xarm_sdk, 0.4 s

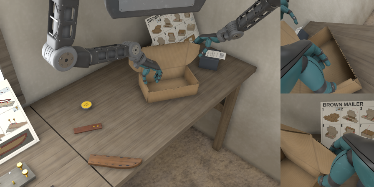R 275 -336 174, -17 55 -82, 93 36 5, 43, tips 15 18 124, 21 76 125, 4 77 126, -12 77 121. L 161 -59 109, 1 0 -100, -12 99 0, 42, tips 15 -18 124, 21 -75 125, 4 -76 125, -13 -76 121. Base. Camera -913 240 966, 74 -17 -65, -21 -98 1
right.set_servo_cartesian([275.2, -335.5, 174.2, 176.4, -35.2, 113.1])
right.set_gripper_position(385)
right.move_thumb(15.4, 17.8, 124.2)
right.move_index(20.8, 76.0, 124.9)
right.move_middle(3.8, 76.6, 125.6)
right.move_ring(-12.5, 76.7, 121.4)
left.set_servo_cartesian([160.9, -59.3, 108.6, 180.0, 0.7, -173.3])
left.set_gripper_position(374)
left.move_thumb(14.9, -18.0, 124.2)
left.move_index(21.3, -74.9, 125.5)
left.move_middle(3.7, -75.6, 124.8)
left.move_ring(-12.7, -75.7, 121.3)
base.move(0.0, 0.0, 0.0)

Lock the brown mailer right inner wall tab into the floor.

right.set_servo_cartesian([273.3, -339.2, 173.3, 175.8, -35.3, 113.2])
right.set_gripper_position(382)
right.move_index(20.5, 75.2, 125.3)
right.move_ring(-12.4, 76.3, 121.4)
left.set_servo_cartesian([173.9, -105.6, 57.1, 180.0, 0.6, -171.7])
left.set_gripper_position(373)
left.move_thumb(14.8, -18.1, 124.1)
left.move_index(21.4, -75.4, 125.6)
left.move_middle(3.6, -75.6, 124.7)
left.move_ring(-12.7, -76.4, 121.4)
